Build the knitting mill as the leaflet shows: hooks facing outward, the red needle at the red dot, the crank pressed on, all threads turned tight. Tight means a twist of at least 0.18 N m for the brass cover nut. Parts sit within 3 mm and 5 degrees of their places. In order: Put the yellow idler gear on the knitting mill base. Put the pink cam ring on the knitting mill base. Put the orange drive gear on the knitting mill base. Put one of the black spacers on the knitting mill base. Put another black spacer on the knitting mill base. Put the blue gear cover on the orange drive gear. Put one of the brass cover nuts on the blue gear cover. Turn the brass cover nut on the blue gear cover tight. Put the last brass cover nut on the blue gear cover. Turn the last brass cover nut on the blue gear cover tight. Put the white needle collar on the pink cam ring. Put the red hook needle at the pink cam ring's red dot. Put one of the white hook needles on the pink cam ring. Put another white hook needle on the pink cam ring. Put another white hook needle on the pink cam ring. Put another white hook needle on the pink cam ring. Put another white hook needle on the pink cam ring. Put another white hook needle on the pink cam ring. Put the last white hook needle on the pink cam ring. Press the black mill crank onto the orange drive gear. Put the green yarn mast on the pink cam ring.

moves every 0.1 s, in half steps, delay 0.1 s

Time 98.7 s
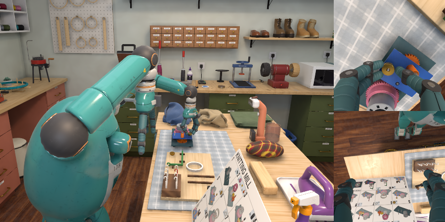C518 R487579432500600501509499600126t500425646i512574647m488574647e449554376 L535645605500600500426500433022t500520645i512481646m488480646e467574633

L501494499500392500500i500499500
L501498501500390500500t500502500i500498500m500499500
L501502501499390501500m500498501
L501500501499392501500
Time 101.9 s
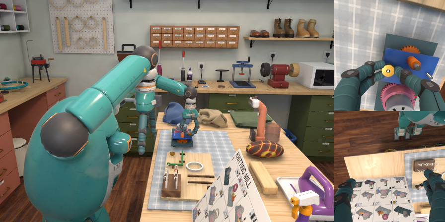C518 R487579432500600501509499600126t500425646i512574647m488574647e449554376 L535646605500600500400500492016t500517644i512484646m488484646e467574633

hold
L500498500t500492497i500506498m500507498
L500498500500492500500t500499500i500501500m500501500
L501496499500454500500t500502500i500499500m500499500
L500494497500414500500t500502500i500497500m500497500
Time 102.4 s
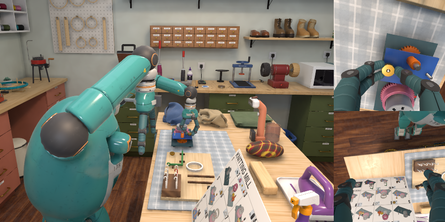C518 R487579432500600501509499600126t500425646i512574647m488574647e449554376 L535646605500600500403500476019t500518645i512483647m488482646e467574633

L500492497500396500500
L500490500500394500500
L501492499500392500500
L503496500500392500500t500501500i500499500e499490499
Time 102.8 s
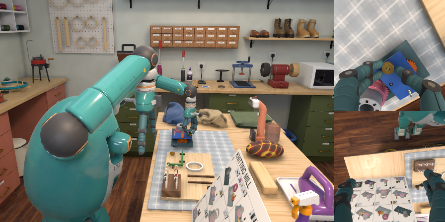C518 R487579432500600501509499600126t500425646i512574647m488574647e449554376 L535644605500600501449501414022t500519645i512480646m488480646e467574633

L503498500499390501500t500502500i500499500m500499500
L503498500497390500500i500498500
L500502500500392500500t500502500
L501502501500392500500t500502501m500499500
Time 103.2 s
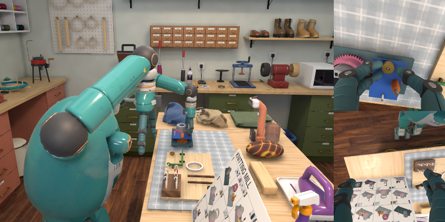C518 R487579432500600501509499600126t500425646i512574647m488574647e449554376 L535644605500600500529500404025t500521645i512479646m488480646e467573633

L501506501500392500500
L501508501500392500500
L501508501499392501500
L501508501499398501500t500496500i500504500m500503500e501496499
